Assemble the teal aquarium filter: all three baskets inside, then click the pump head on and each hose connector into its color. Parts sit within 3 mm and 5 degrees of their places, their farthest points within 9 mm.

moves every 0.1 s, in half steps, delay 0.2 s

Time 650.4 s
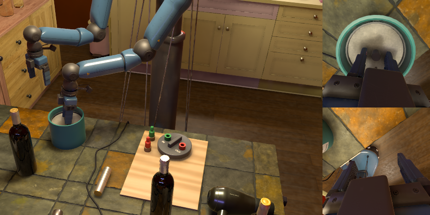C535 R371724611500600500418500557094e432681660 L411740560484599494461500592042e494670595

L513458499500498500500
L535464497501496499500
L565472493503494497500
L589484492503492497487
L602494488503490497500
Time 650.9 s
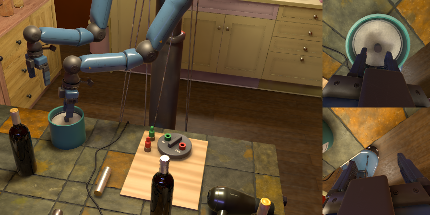C535 R371724611500600500418500557094e432681660 L417731560485599494459499591042e501674596

L608504488503488494500
L608510488503488494500
L608512488502490496500
L606514490502490496500
L606518490503488494500
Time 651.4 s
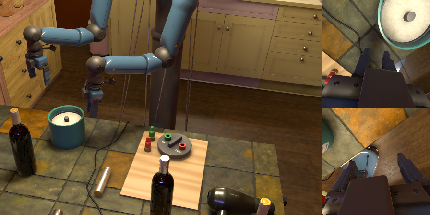C535 R372724611500600500418500557094e432681660 L445730557488599495451498587029e522681602

L606518490503488494500
L606516490502490496500
L606516490502490496500
L606516490502490496500
L606514490502490496500
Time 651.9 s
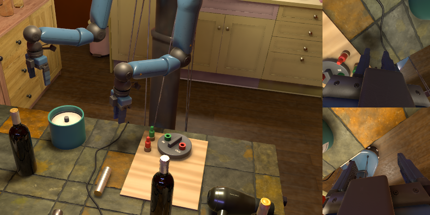C535 R372724611500600500418500557094e432681660 L478735553492600497441498581029e537683613

L606514490503488494500
L606516490503488494500
L606516487502490496500
L605516485500490494500
L601518487500490494500
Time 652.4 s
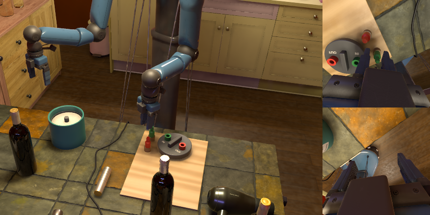C535 R372724611500600500418500557094e432681660 L504739551495600499434498575029e542683624

L595522486500490494500
L575526489502492496500
L547528491502494496500
L524520493
L510510496
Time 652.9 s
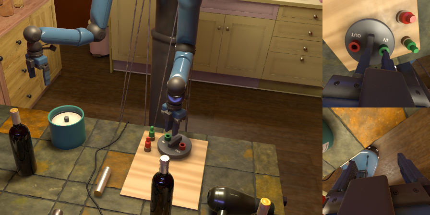C535 R372724611500600500418500557094e432681660 L528745548498600500427499569029e539682627

hold
hold
hold
L500510500
L500524500
